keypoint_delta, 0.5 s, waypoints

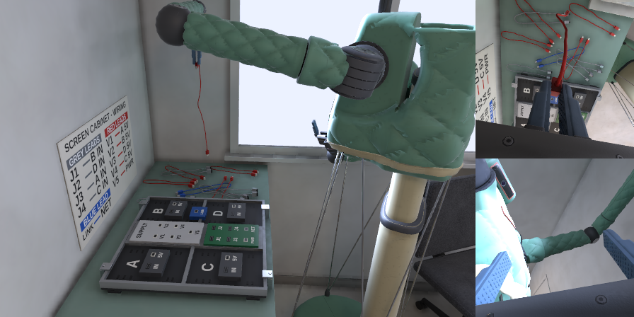R 399 486 1450, -40 -86 -31, -78 14 60, 110. L -181 240 1568, -1 99 -10, 99 0 -10, 11. Base. Camera 1664, 0 41 91, 100 -1 0

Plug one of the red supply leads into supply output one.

R500500500500500500500500500 L500500500489500501511500499 B500500500
